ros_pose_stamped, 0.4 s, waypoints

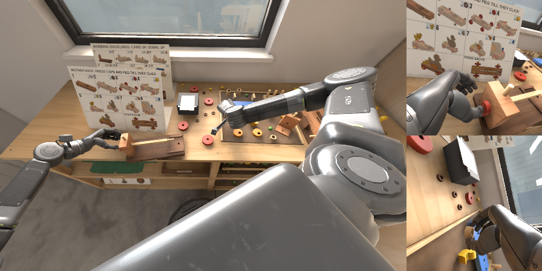R 440 -372 66, 17 -50 -85, 98 9 15, 24, tips 16 27 124, 21 66 126, 4 65 125, -12 59 121, -28 61 110. L 523 153 63, -23 -70 -67, -95 31 0, 40, tips 14 -19 124, 21 -75 125, 4 -75 125, -12 -75 122, -27 -77 110. Base. Head -27 55. Camera 65 -33 603, 49 -26 -83, -46 -89 1
right_pose: {position: {x: 0.4395, y: -0.3717, z: 0.0661}, orientation: {x: 0.661, y: 0.697, z: -0.127, w: 0.245}}
right_gripper: {position: 0.0235}
right_thumb: {thumb_x: 0.0156, thumb_y: 0.0266, thumb_z: 0.1243}
right_index: {index_x: 0.0214, index_y: 0.0656, index_z: 0.1257}
right_middle: {middle_x: 0.0041, middle_y: 0.0647, middle_z: 0.1248}
right_ring: {ring_x: -0.0122, ring_y: 0.0593, ring_z: 0.1212}
right_little: {little_x: -0.0276, little_y: 0.0615, little_z: 0.1095}
left_pose: {position: {x: 0.5229, y: 0.1525, z: 0.0632}, orientation: {x: 0.536, y: -0.741, z: 0.238, w: 0.327}}
left_gripper: {position: 0.0403}
left_thumb: {thumb_x: 0.0143, thumb_y: -0.0194, thumb_z: 0.1240}
left_index: {index_x: 0.0211, index_y: -0.0747, index_z: 0.1252}
left_middle: {middle_x: 0.0041, middle_y: -0.0746, middle_z: 0.1251}
left_ring: {ring_x: -0.0124, ring_y: -0.0751, ring_z: 0.1217}
left_little: {little_x: -0.0275, little_y: -0.0770, little_z: 0.1095}
base: {forward: 0.0000, left: 0.0000, turn_left: 0.000}
head: {pan: -0.475, tilt: 0.968}

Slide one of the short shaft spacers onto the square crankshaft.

right_pose: {position: {x: 0.4326, y: -0.3172, z: 0.0815}, orientation: {x: 0.723, y: 0.676, z: -0.031, w: 0.138}}
right_gripper: {position: 0.0075}
right_thumb: {thumb_x: 0.0166, thumb_y: 0.0331, thumb_z: 0.1234}
right_index: {index_x: 0.0204, index_y: 0.0611, index_z: 0.1247}
right_middle: {middle_x: 0.0042, middle_y: 0.0645, middle_z: 0.1248}
right_ring: {ring_x: -0.0123, ring_y: 0.0597, ring_z: 0.1212}
left_pose: {position: {x: 0.5230, y: 0.1522, z: 0.0633}, orientation: {x: 0.537, y: -0.740, z: 0.238, w: 0.327}}
left_gripper: {position: 0.0398}
left_thumb: {thumb_x: 0.0173, thumb_y: -0.0194, thumb_z: 0.1239}
left_index: {index_x: 0.0219, index_y: -0.0742, index_z: 0.1254}
left_ring: {ring_x: -0.0124, ring_y: -0.0756, ring_z: 0.1216}
left_little: {little_x: -0.0275, little_y: -0.0769, little_z: 0.1095}
base: {forward: 0.0000, left: -0.0001, turn_left: 0.000}
head: {pan: -0.476, tilt: 0.967}
